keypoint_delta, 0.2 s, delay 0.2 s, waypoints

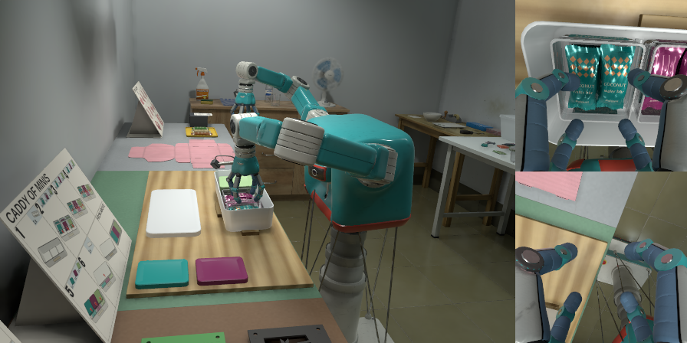R -38 330 1752, -1 100 0, 96 0 -28, 64, tips 0 -39 123, 38 0 123, 0 38 123, -39 0 123. L -12 440 1173, 6 100 6, -86 2 51, 64, tips 0 42 123, 35 0 123, 0 -36 123, -36 0 123. Base. Camera 1323, 2 30 95, 100 -5 0

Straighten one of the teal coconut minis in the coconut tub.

R499501500496499502505499499t500500500i500500500m500501500r500500500 L501502496515500495484501504t500487498i488500497m500513497r512500497 B500500500
